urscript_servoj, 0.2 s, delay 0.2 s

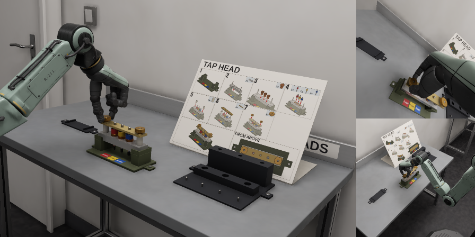R joints -4 8 122 2 -93 -1, 580 58 114, 0 1 -100, 99 10 0, 13, tips 17 33 149, 21 75 150, 9 54 84, -14 50 74. Torso joints 676. Camera -70 -858 453, 69 66 -29, 71 -71 6
servoj([-0.0653, 0.1396, 2.1286, 0.0289, -1.6196, -0.0258])
rq_move(227)
set_thumb([0.017, 0.033, 0.149])
set_index([0.021, 0.075, 0.150])
set_middle([0.009, 0.054, 0.084])
set_ring([-0.014, 0.050, 0.074])
set_torso([0.676])

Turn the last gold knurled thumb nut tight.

servoj([-0.0665, 0.1402, 2.1284, 0.0278, -1.6207, -0.0241])
set_thumb([0.006, 0.034, 0.149])
set_index([0.034, 0.074, 0.150])
set_middle([0.009, 0.054, 0.083])
